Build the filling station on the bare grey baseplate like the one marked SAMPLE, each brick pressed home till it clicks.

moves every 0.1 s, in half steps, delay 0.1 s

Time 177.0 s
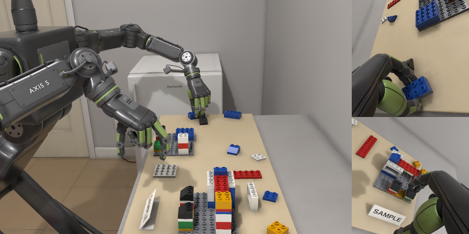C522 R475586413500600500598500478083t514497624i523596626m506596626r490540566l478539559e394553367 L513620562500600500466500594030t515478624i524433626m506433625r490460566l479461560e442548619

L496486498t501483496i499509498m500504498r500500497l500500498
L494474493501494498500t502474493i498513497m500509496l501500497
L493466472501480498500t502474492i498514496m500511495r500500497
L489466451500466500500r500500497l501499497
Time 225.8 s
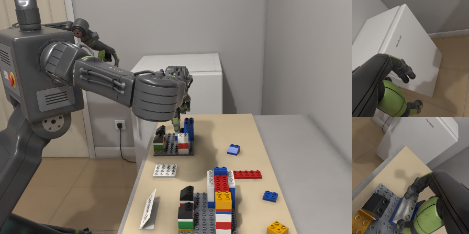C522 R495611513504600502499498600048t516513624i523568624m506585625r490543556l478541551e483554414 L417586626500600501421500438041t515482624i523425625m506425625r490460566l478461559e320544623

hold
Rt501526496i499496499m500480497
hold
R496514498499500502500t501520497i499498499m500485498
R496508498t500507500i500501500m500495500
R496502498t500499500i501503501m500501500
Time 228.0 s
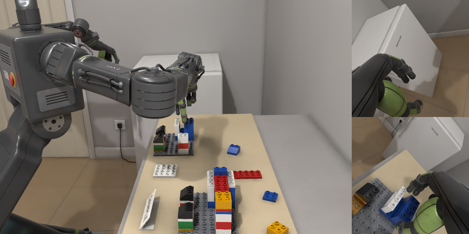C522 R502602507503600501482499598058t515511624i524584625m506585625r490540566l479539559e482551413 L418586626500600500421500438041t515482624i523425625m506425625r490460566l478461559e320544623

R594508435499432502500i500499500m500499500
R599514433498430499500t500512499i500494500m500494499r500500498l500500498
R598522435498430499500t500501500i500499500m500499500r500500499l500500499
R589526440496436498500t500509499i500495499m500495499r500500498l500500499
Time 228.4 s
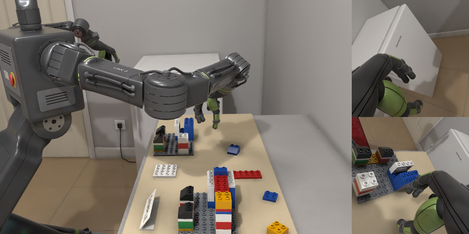C522 R523604493501600502438499578047t515517624i524579625m506581625r490540565l479539559e487554420 L418586626500600501421500438041t515482624i523425625m506425625r490460566l478461559e320544623

R573532448496444500500t500495500i500502500m500500501r500500501l500500501
R548536463496460500500
R522538481496478498500
R506528492497490497500
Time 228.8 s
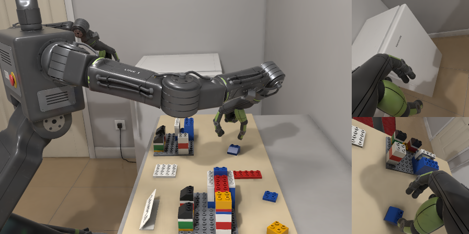C522 R537611484499600501415499552049t515515624i524580625m506580626r490540566l478539559e495559436 L418586626500600500421500438041t515482624i523425625m506425625r490460566l478461559e320544623

hold
R497502501
hold
Rt500502501i500499500m500498500
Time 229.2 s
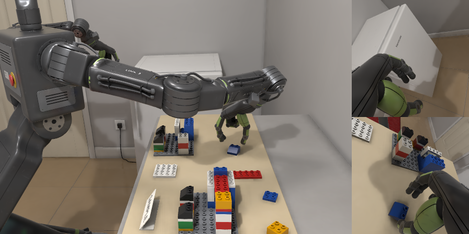C522 R538614483500600500413500550051t515514624i524580625m506580626r490540566l478539560e496561438 L418586626500600501421500438041t515482624i523425625m506425625r490460566l478461559e320544623

R497510501t500505501i500495500m500494500
R499528502500504500500t500505500
R498536504t500505500i500495500m500494500
R497528503t500505500i500495500m500494500
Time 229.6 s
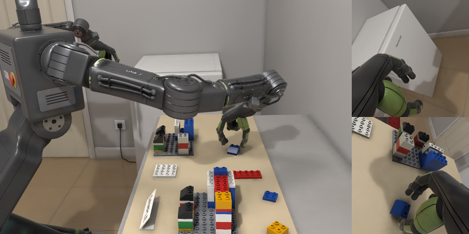C522 R539618483500600500414500551042t515518625i524576625m506575626r490540566l478539560e496562439 L418586626500600501421500438041t515482624i523425625m506425625r490460566l478461559e320544623

R495514502t500504500i500495500m500494500
Rt500504500i500495500m500494500
Rt500505500i500495500m500494500
Rt500505500i500495500m500494500
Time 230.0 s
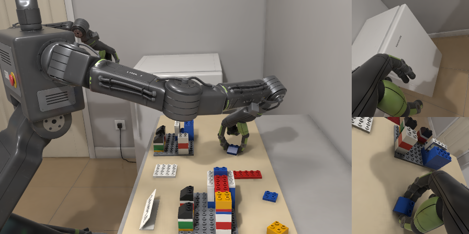C522 R539621483500600500414500551031t515522625i524570625m506568626r490540566l478539560e496564440 L418586626500600500421500438041t515482624i523425625m506425625r490460566l478461559e320544623

Rt499500500i500495500m500499500
Rt500502499i500499500m500498499
Rt500513497i499496499m500493497r500500499l500500499
Rt502523494i499492498m500489496r500500497l501500497
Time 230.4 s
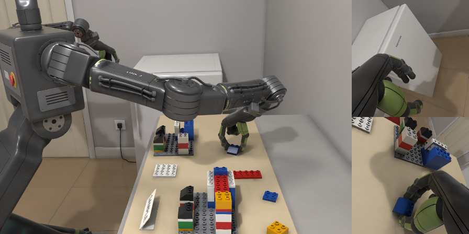C522 R539621483500600500414500551029t515522625i524567626m506566626r490540566l478539560e496564440 L418586626500600500421500438041t515482624i523425625m506425625r490460566l478461559e320544623

Rt503529491i498488496m499486494
Rt503527491m499486494r500500497
Ri498487496m499485494r500500497l501500498
R494498499l500500498
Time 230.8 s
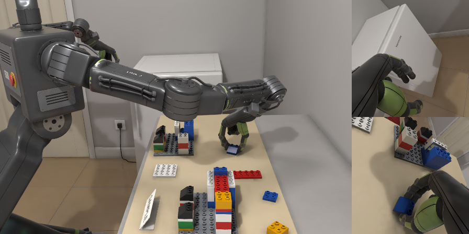C522 R539621483500600500414500551026t516525624i523567625m506566626r490540563l479539557e496564440 L418586626500600500421500438041t515482624i523425625m506425625r490460566l478461559e320544623

Rr500500497l500500498
Rt502526491r500500497l500500498
hold
Rr500501497l500501498
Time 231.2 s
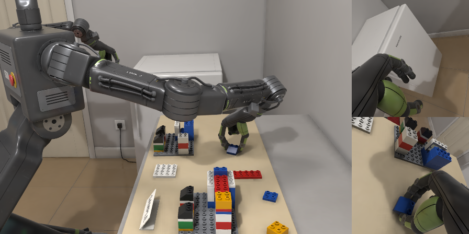C522 R539621483500600500414500551026t516525624i523567625m506566626r490540559l479540554e496563440 L418586626500600501421500438041t515482624i523425625m506425625r490460566l478461559e320544623

R493496501
R487486499500504500500
R479476493500508500500t501526491i499487496r499501499l500501499
R464470483500518500500e482480452
R444468474500530500500
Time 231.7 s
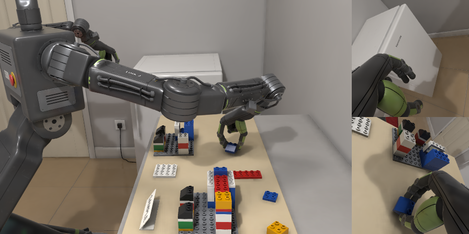C522 R537619483500600500416500554026t516525624i523567625m506566626r490541557l478541552e495563436 L418586626500600500421500438041t515482624i523425625m506425625r490460566l478461559e320544623

R420468463500542500500t501526492r500501499l500501499
R403470457500548500500
R396472454502552501500
R395476456502554501500
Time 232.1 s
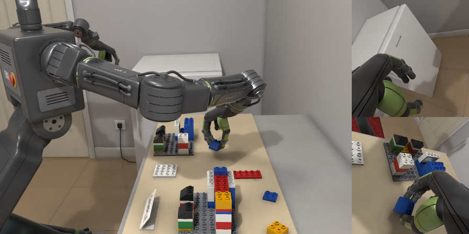C522 R522613475500600499434501575026t515525624i523566625m506566626r490542556l478542551e483553414 L418586626500600500421500438041t515482624i523425625m506425625r490460566l478461559e320544623

R395482456501556503500
R395486456503554503500e394412444
R395492456504554502500e389418460
R399498456502552501500
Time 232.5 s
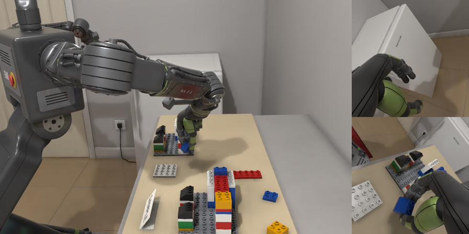C522 R501609466500600500468500595026t515525624i523566625m506566626r490542556l478542551e460531397 L418586626500600500421500438041t515482624i523425625m506425625r490460566l478461559e320544623

R416514463499544502500
R439526474502532501500
R466532487502518501500
R486530496
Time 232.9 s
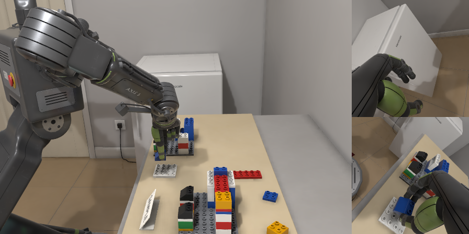C522 R483611458500600502501498600026t515525624i523566625m506566626r490542556l478542551e440519393 L417586626500600500421500438041t515482624i523425625m506425625r490460566l478461559e320545623

R496518500
hold
hold
hold
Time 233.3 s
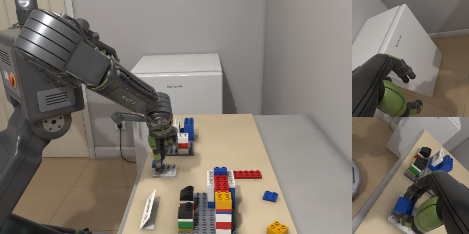C522 R482615457500600502503498600026t515525624i523566625m506566626r490542556l478542551e440520393 L418586626500600501421500438041t515482624i523425625m506425625r490460566l478461559e320545623

hold
hold
R498502499
R500502500
hold
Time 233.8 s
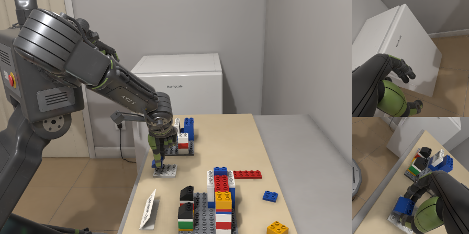C522 R482616457500600502503498600026t515525624i523566625m506566626r490542556l478542551e440520393 L418586626500600501421500438041t515482624i523425625m506425625r490460566l478461559e320545623

hold
R497500501500502500500
R498508504498506499500
R502514505498510499500
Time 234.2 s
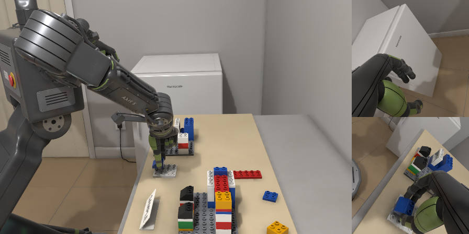C522 R482616457500600502504498600026t515525624i523566625m506566626r490542556l478542551e441520393 L418586626500600501421500438041t515482624i523425625m506425625r490460566l478461559e320545623

R500516504498508499500
R499512502
R497506501
hold
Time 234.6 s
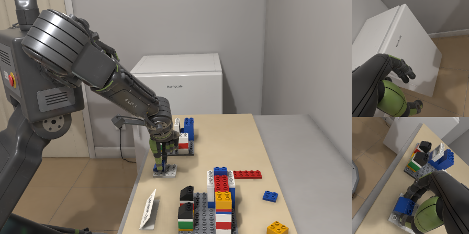C522 R483619458500600500509500600026t515525624i523566625m506566625r490542556l478542551e443520393 L418586626500600500421500438041t515482624i523425625m506425625r490460566l478461559e320545623

hold
Rt503527492m500486495r500501500
hold
R501502498
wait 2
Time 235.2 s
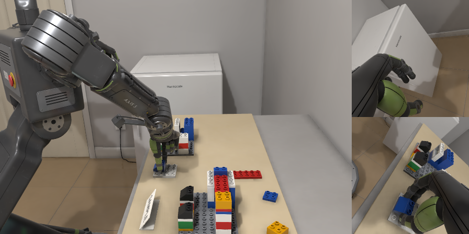C522 R483619457500600500509500600026t516525624i524566625m507566626r490543556l478542551e443520393 L418586626500600500421500438041t515482624i523425625m506425625r490460566l478461559e320545623

hold
R498502499500500500500
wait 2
R498502499500498500500
R501502498
R501502498500498500500
hold
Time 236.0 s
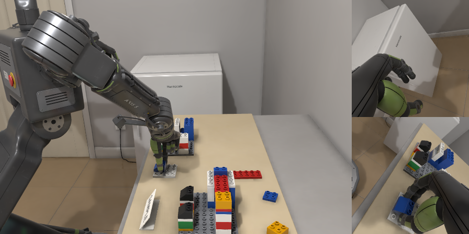C522 R483619457500600500508500600026t516525625i524566625m507566626r490543556l478542551e444521393 L418586626500600500421500438041t515482624i523425625m506425625r490460566l478461559e320545623

hold
R497508501t502532488i498485495m499483493
R497516501t503534487i498484495m499482492
R496520498
R496520498
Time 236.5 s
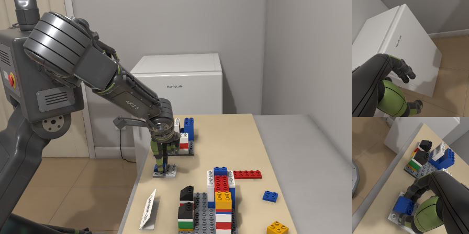C522 R483620457500600501508499600025t516525624i524566625m507565626r490543556l478542551e444521393 L417586626500600501421500438041t515482624i523425625m506425625r490460566l478461559e320545623

R498522499
hold
hold
R496526498
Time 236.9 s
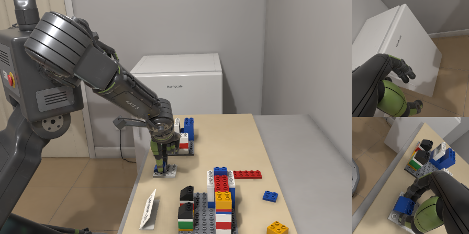C522 R483620457500600500508500600025t516525624i524566625m507565625r490543556l478542551e445521393 L417586626500600500421500438041t515482624i523425625m506425625r490460566l478461559e320545624

R496530498
R500500500500500500500
R500500500
hold
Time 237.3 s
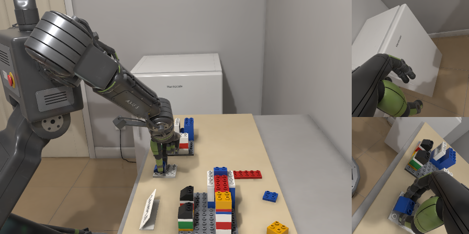C522 R483620457500600499507501600025t516525624i524566625m507565625r490543556l478542551e445521394 L417586626500600500422500438041t515482624i523425625m506425625r490460566l478461559e320545624

hold
hold
hold
Rt503532489i498487496m499485494e503520495 L497502501
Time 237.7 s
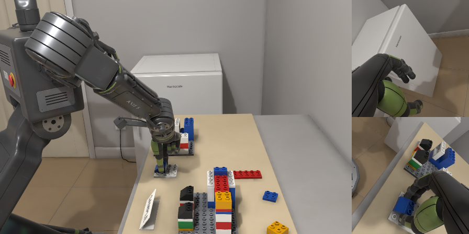C522 R484620457500600500508500600025t516525624i524566625m507565625r490543556l478542551e445521394 L418586626500600501421500438041t515482624i523425625m506425625r490460566l478461559e320545623

Rt502531489e492532488
Rt502530490i498488496m499486494e491540487
Rt502529490e489542486
R497500501e485544484
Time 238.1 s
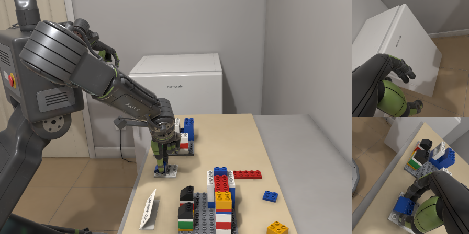C522 R484620457500600500508500600025t515525624i523566625m507565625r490543556l478542551e442525392 L418586626500600500421500438041t515482624i523425625m506425625r490460566l478461559e320545623

Rt502528491i499488497m499486495e486546487
R498500499e489548491
Re485548489
R498500499498500499500e486552491
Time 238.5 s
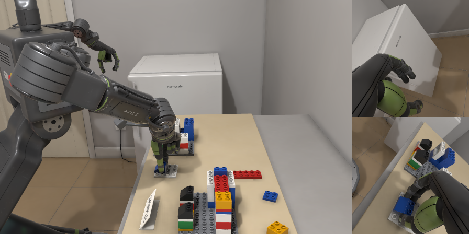C522 R483620457500600500508500600026t516525624i524566625m507565626r490543556l478542551e437533389 L418586626500600500421500438041t515482624i523425625m506425625r490460566l478461559e320545623

Re489552495
Re489554495
R498500499e487554499 Le519496507
R499500497e486554498
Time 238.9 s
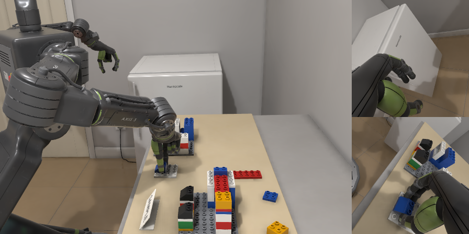C522 R483620458500600500508500600026t516525624i524566625m507566626r490543556l478542551e432544387 L417586626500600500421500438041t515482624i523425625m506425625r490460566l478461559e320545623

R499496497499500497500e490548502
R498482499e497530503
R500464504500502500500
R510446511500508500500
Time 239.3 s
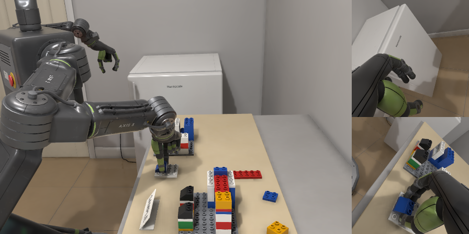C522 R484619457500600500508500600026t515525624i524566625m507566626r490543556l478542551e427553387 L418586626500600500421500438041t515482624i523425625m506425625r490460566l478461559e320545623

R526436525500516500500
R553436548500530500500
R575446567500544500500e600486513
R581460581500554500500e616490525
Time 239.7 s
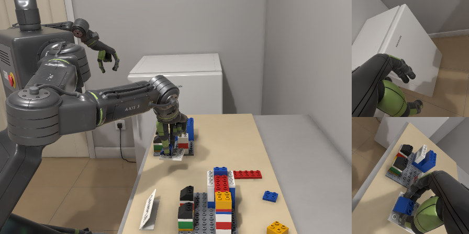C522 R491606463500600500520500598026t515525624i524566625m507566626r490543556l478542551e433551387 L418586626500600501421500438041t515482624i523425625m506425625r490460566l478461559e320545623

R574470587500560500500e620490535
R559478587500562500500
R546484583501562498500
R530488582501564498500
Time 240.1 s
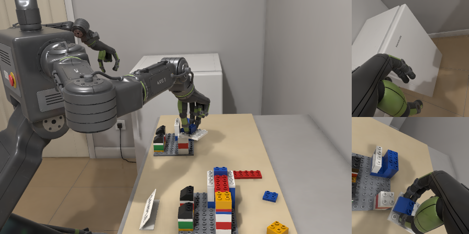C522 R507599480499600499559502581026t515525624i524566625m507566626r490543556l478542551e457548394 L418586626500600501421500438041t515482624i523425625m506425625r490460566l478461559e320545623

R516492584501566498500
R500496586500568500500t503527491i498488496
R482500586500570500500
R467504582501568498500
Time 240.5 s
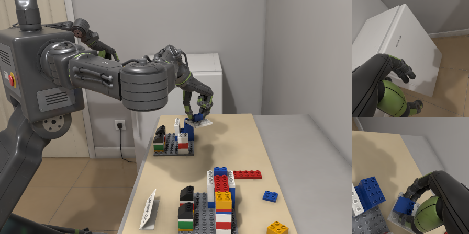C522 R512597498499600499589501545026t515525624i524566625m507566626r490543556l478542551e481545411 L418586626500600501421500438041t515482624i523425625m506425625r490460566l478461559e320545623

R457506568501560498500e577488634
R457510551500546500500
R466516531500530500500
R477516516500518500500
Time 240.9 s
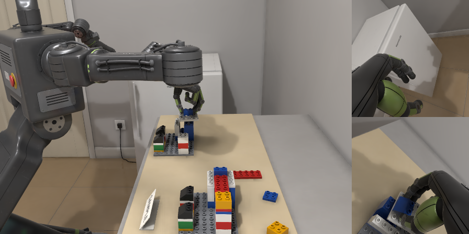C522 R505599513500600499600500503026t516525624i524566625m507565626r490543556l478542551e498542439 L418586626500600500422500438041t515482624i523425625m506425625r490460566l478461559e320545623

hold
R495502502
hold
hold
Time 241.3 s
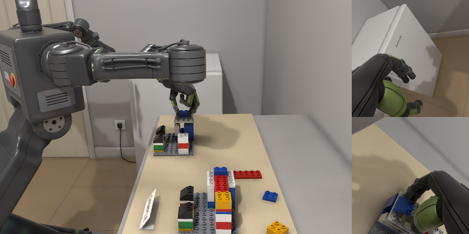C522 R502601515500600499600500495026t516525624i524566625m507565626r490543556l478542551e500543445 L418586626500600501421500438041t515482624i523425625m506425625r490460566l478461559e320545623

hold
R497502503498498499500
R494504504497498497500
R494508504
R495508502
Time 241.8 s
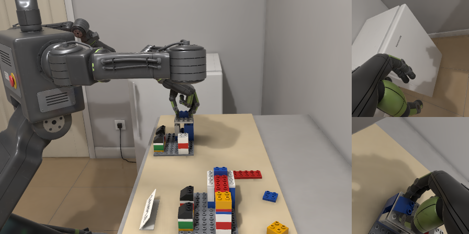C522 R502602516501600498600499496026t516525624i524566625m507565626r490543556l478542551e500544446 L418586626500600501421500438041t515482624i523425625m506425625r490460566l478461559e320545623

R497504501
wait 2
R498502499
R499502497
hold
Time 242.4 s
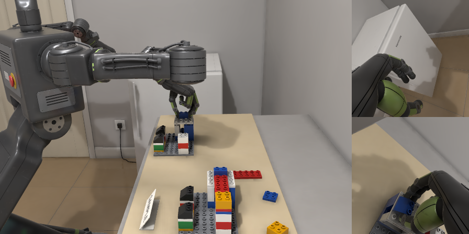C522 R502602516502600498600498496026t516525624i523566625m507565626r490543556l478542551e500544447 L418586626500600501421500438041t515482624i523425625m506425625r490460566l478461559e320545623

hold
hold
R496506500t502533488i498486496m498483492
R496512500t503534487i498485495m498482491
R496518500t503535487
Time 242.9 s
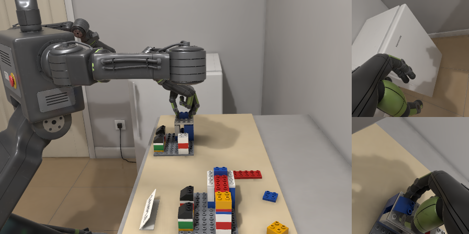C522 R502603516502600498600498496025t516525624i523566625m506565626r490543556l478542551e500544447 L418586626500600500421500438041t515482624i523425625m506425625r490460566l478461559e320545623

R496524498
R496528498
R497530497i498485495m500483493
R497532497
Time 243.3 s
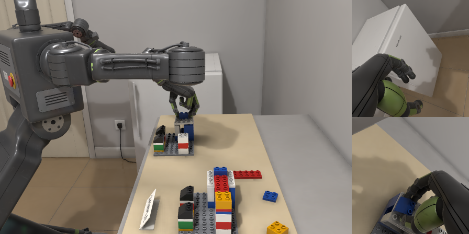C522 R502603516502600499600498497025t515525624i523565625m505565625r490543556l478542551e500545447 L417586626500600501421500438041t515482624i523425625m506425625r490460566l478461559e320545623

hold
R500500500500500500500
hold
hold
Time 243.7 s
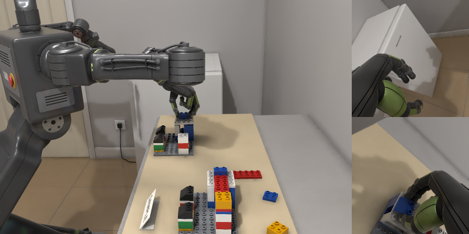C522 R503603516502600499600498497025t516525624i523566625m506565625r490543556l478542551e500545446 L418586626500600500421500438041t515482624i523425625m506425625r490460566l478461559e321545624

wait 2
Rt502527491i499488497m500487495
Rt500509498i500496499m500496499
Rt500499500i500501500m500501500
Rt500497500i500503500m500503500
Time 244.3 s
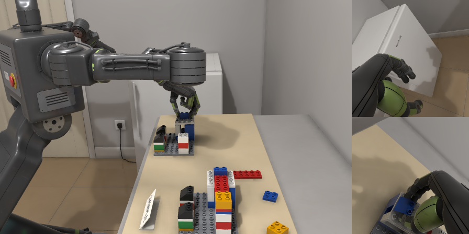C522 R503603516502600499600498497026t516524624i523566625m506565625r490543556l478542551e500545446 L418586626500600501421500438041t515482624i523425625m506425625r490460566l478461559e320545623

Rt500495500i500505500m500505500
Rt500487500i500515500m500515500r500498504l501498502
Rt499487499m500517500r500499504l500499503
Ri501514500m500517500r500498507l500499504
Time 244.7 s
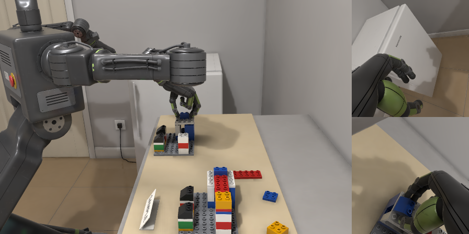C522 R503603516502600499600498497037t516519624i523572625m506570625r490542557l478542551e500545446 L418586626500600501421500438041t515482624i523425625m506425625r490460566l478461559e320545623

Rt499499500i501502500l500499503
Rt500503500i501498500m500499500r500500504l501498504
Ri500496500m500495500r500500502
Rt500502500r500500502l501499504
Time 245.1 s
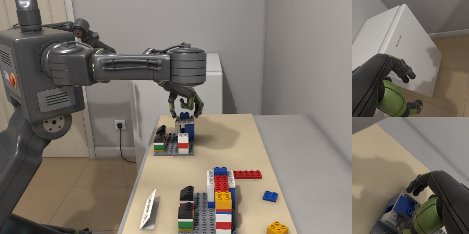C522 R503604516502600499600498497057t515511624i524582625m506586625r490541563l478540556e500545446 L418586626500600500421500438041t515482624i523425625m506425625r490460566l478461559e320545623

Rl500500502
Rr500500502
R496494500
R492478498
